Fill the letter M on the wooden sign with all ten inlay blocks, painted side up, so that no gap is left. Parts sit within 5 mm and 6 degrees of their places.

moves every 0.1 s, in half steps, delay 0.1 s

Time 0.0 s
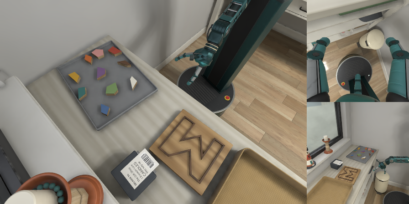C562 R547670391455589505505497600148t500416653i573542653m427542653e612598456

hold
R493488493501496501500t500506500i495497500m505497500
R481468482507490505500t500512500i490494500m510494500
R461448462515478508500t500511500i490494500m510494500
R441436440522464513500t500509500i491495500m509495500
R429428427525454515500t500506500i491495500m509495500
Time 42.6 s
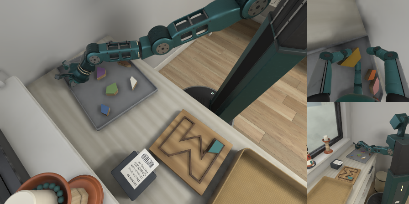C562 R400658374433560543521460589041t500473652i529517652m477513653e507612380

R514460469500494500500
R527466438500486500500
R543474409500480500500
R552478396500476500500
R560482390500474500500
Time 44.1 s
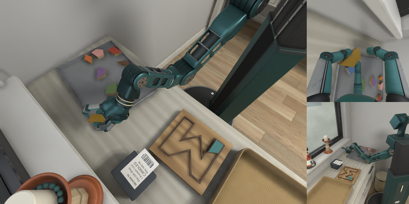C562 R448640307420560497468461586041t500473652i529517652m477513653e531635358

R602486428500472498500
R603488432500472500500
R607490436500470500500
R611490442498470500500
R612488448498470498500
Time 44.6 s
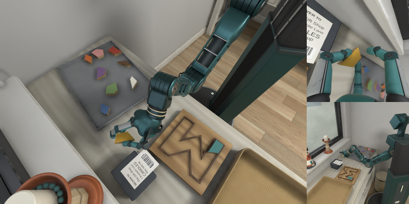C562 R476637288424560476446461574041t500473652i529517652m477513653e542640352

R616488455500470498500
R617490459500470500500
R619492463500470500500
R621492469500468498500
R622494475500468498500
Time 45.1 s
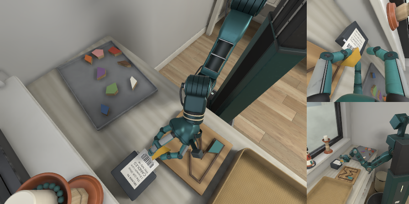C562 R507635276433560456428461557041t500473652i529517652m477513653e554644348

R626498481500468498500
R625502489500466500500
R623510495498466500500
R610536500500470498500
R592558503500476498500
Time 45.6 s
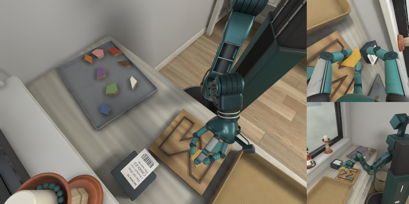C562 R541636272450560438414462533041t500473652i529517652m477513653e566648348

R556564502500484500500
R520552502
R502530500
R498512500500500498500
hold
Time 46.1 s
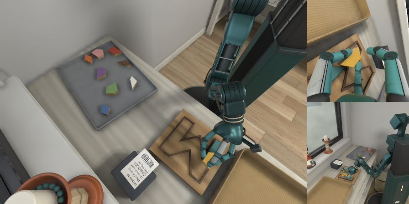C562 R551648273456560434411462525041t500473652i529517652m477513653e573656358

hold
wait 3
R502500502
R508500505502504502500
R512502505
R512502505504506502500
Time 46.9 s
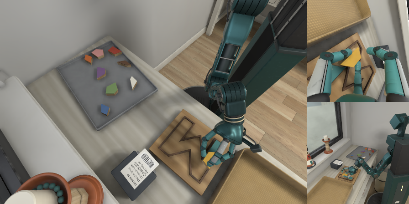C562 R552648273454560435412461526041t500473652i529517652m477513653e573656358

R506504502
R502506500
R500512500
R500512502
R500512504
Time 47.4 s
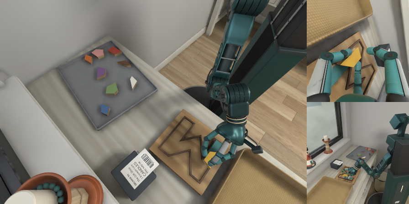C562 R553650274453561437412460527041t500473652i529517652m477513653e575656358

R502510504
R502510502
R500508500
R500508500
R500508500
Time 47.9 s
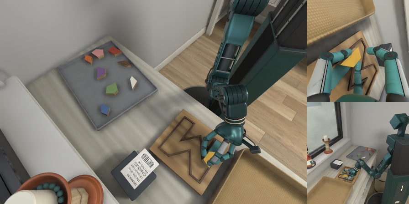C562 R553653274453561436412460527041t500473652i529517652m477513653e576658361

R500508500
R498506500
R498504500
R500502500
hold
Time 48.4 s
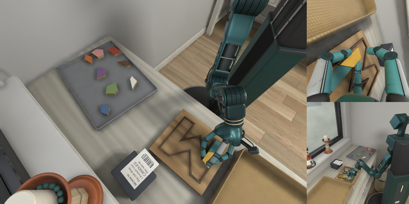C562 R553655274453561436412460527041t500474652i529517652m477513653e576658362

hold
Rt500496499m498501499
Rt500497499
Rm498501499
Rt500496500m496502500
Rt500496501
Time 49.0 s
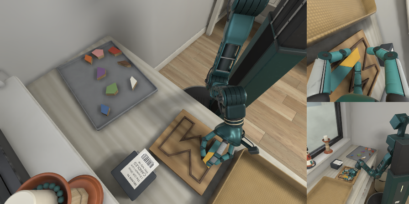C562 R553655274453561436412460527045t500471651i529517652m476514652e576658362

Rt500497501m497502500
Rm498501500
hold
hold
R500488500t500501500i498499500m502499500
R500474500t500504499i494496498m507496498
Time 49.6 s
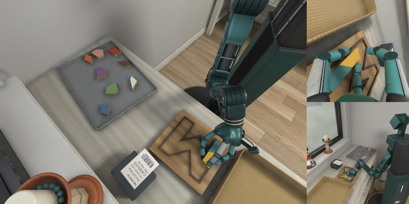C562 R553654274453561437412460527050t500467652i529517652m472516652e576658362

R500464502t500501500i499499500m502499500
R496460502498502498500t500499500m498501500
R466464503493506487500t500498501
R432470503486514475500
R397480508481520462500
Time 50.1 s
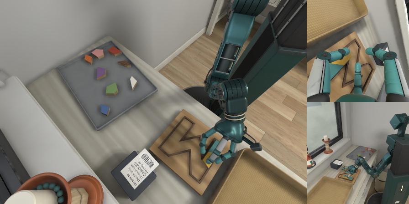C562 R548645274454562436411467531048t500467652i528516652m472516652e573655357

R379488513477524456500
R370494520477526454500
R370496526478526452500
R373498532479526454500
R375500541481528454500
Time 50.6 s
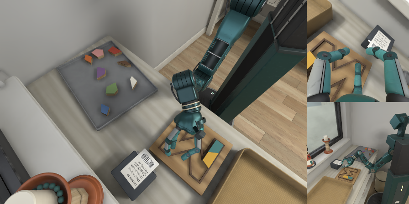C562 R516643279466565432416511553048t500467653i528516652m472516652e555653362

R378502547485528455500
R382502551487528455500
R383506557487528457500
R385506563489528457500
R388506570491528457500
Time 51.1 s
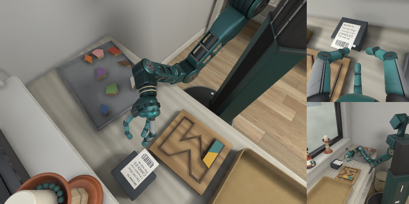C562 R485644292477568431445549567048t500467653i528516652m472516652e539648370

R392508572493528457500
R398510576493528459500
R401512583495528460500
R405516589497528460500
R411518588499526462500
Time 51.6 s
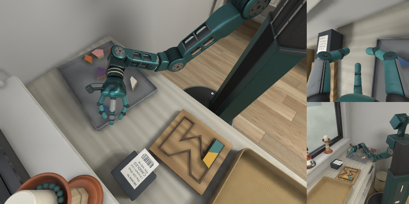C562 R457647313488571431486567572048t500467653i528516652m472516652e524639380

R435520567500520472500
R461520543501514482500
R485514519501508492500
R496504506
hold
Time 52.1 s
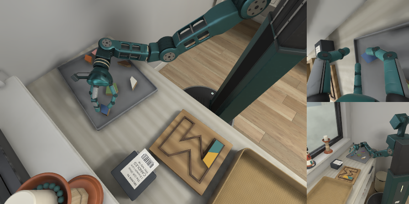C562 R445651326492573432509569572048t500467653i528516652m472516652e516631387

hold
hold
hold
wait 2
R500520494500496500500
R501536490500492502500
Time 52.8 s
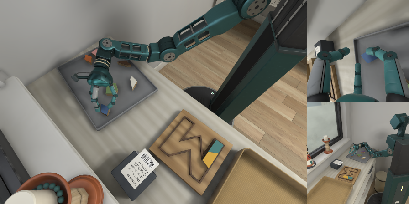C562 R445651326492573432509568572048t500467653i528516652m472516652e516631387

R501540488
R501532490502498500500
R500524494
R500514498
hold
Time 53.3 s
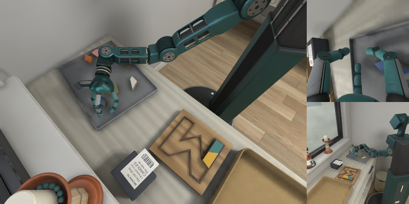C562 R445660323494573432506568573048t500467653i528516652m472516652e515630386

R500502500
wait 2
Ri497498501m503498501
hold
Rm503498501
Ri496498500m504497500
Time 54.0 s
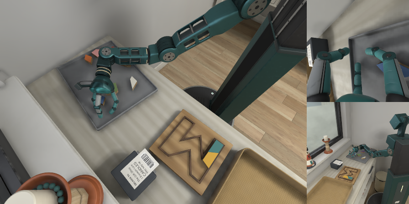C562 R445660323494573432506568573046t500467653i526515653m473515653e515630386

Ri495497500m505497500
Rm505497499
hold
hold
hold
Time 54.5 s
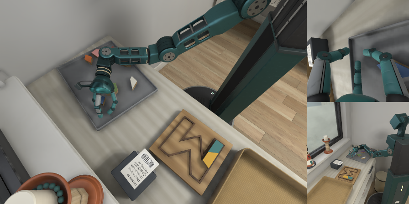C562 R445660323494573432506568573037t500467653i521512653m480512652e515630386

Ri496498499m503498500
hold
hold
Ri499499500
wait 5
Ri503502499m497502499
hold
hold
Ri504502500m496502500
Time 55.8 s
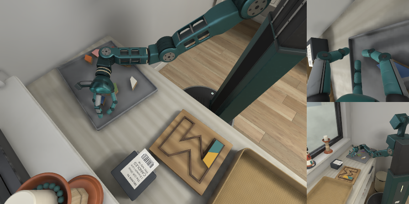C562 R445660323494573432506568573034t500467653i519511652m481511652e515630386

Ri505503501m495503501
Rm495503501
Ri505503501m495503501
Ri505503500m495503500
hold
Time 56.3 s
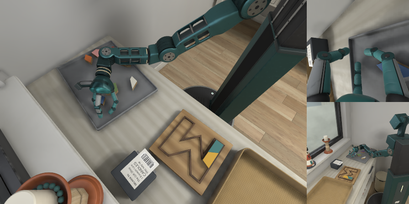C562 R445660323494573432506568573043t500467653i524514652m475514652e515630386

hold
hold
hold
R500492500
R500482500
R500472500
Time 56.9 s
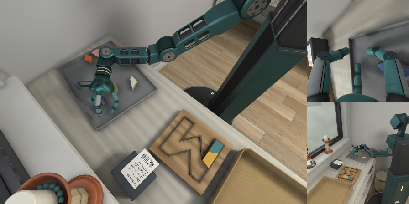C562 R445660323494573432506568573049t500467653i528516652m471517652e515630386

R500466502
R501464512
R500468520498500500500
R501480516
hold
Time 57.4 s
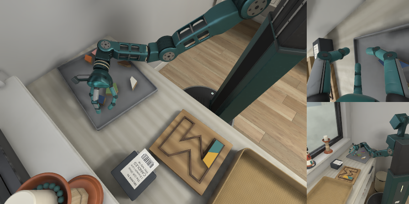C562 R446652325494573432506568573049t500467653i528516652m471517652e515630387

hold
hold
hold
hold
hold
R490500525
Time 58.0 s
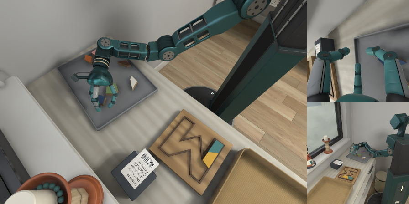C562 R446651326494573432506569573049t500467653i528516652m471517652e515630387

R480500551500502500500
R475500562500504500500
R479500559
R487500537
hold
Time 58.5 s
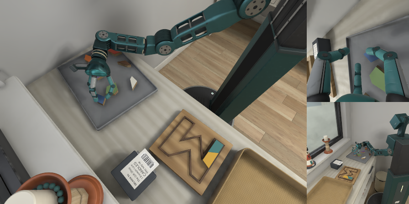C562 R441651339493573432507569572049t500467653i528516652m471517652e512627393

R500500500
hold
hold
hold
hold
R494508496
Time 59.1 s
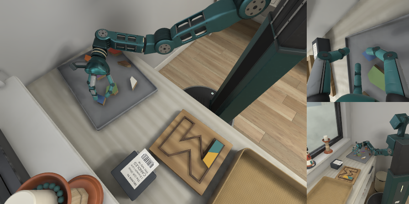C562 R441651339493573432507568573049t500467653i528516652m471517652e512626394

R490516493502498500500
R490522493502496500500
R492526493
R496530494
R498530494
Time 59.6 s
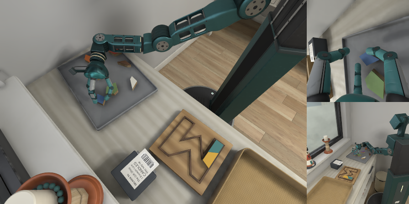C562 R439656338494573432506568573049t500467653i528516652m471517652e509621393

R498522496
R498514498
hold
hold
hold
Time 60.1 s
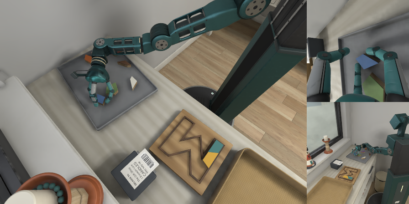C562 R439660337494573432506568573049t500467653i528516652m471517652e508619393

Ri497498501m503498501
hold
Ri497498501
Ri496497500m504498500
Ri495497500m505497500
hold
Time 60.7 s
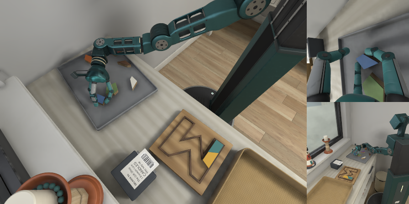C562 R439660337494574432506568573044t500467653i525514653m474515653e508619393

Rm504498500
Ri496498499m504497499
Ri495497498m506496498
Ri494497498
Rm507496498
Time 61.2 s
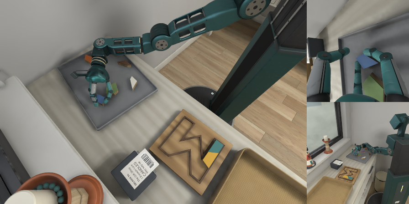C562 R439660337494574432506568573039t500467653i522513653m478513653e508619393

Ri493496498
hold
R500492500
R500482500
R502470500
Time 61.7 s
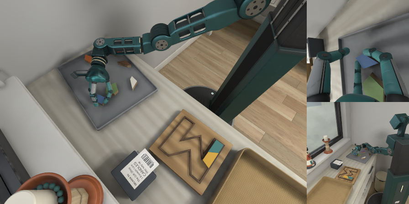C562 R438660337494574432506568573038t500467653i522512654m479512654e508619393

R500460500500502500500
R490452503498510504500
R477452506495522508500
R459454513495542516500
R445454516494560524500
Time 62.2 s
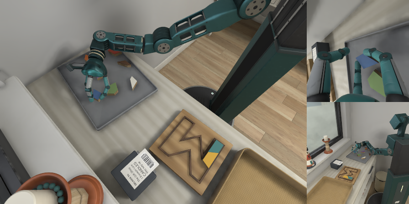C562 R436649338487572432510569572038t500467653i522512654m479512654e511625393

R439458517498570528500
R436462519502572528500
R438468519508568529500
R444474518510562525500
R457482513511546519500
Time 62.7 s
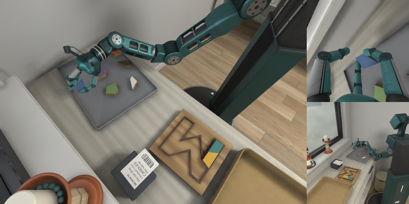C562 R419639343437564456533574559038t500467653i522512654m479512654e522639388

R471488508507530513500
R486494505504516506500
R496498502502506502500
hold
hold
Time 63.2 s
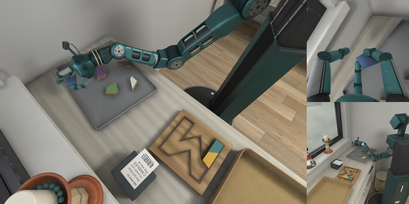C562 R412636346422558476540575554038t500467653i522512654m479512654e524639383

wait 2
R500498500
R500490500e500488500
R500476500e500476500
R500464500e500464500
R502456500e500458500
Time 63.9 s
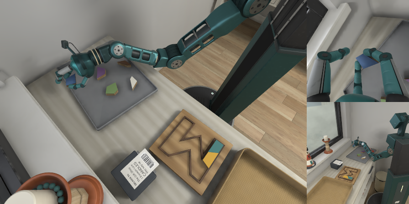C562 R412633346422558476539574554038t500467653i522512654m479512654e524637383

R500446500e498452500
R500446500e496452500
R500452500e498456500
R500462500e500460500
R500462500e500460500
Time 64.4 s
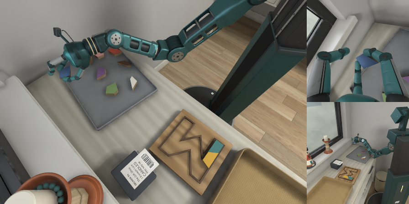C562 R412620346422558476539574554038t500467653i522512654m479512654e523625383

R500458500e500458500
R502456500e500458500
R502460502e500458500
R500458500e500456500
R500456500e500456500
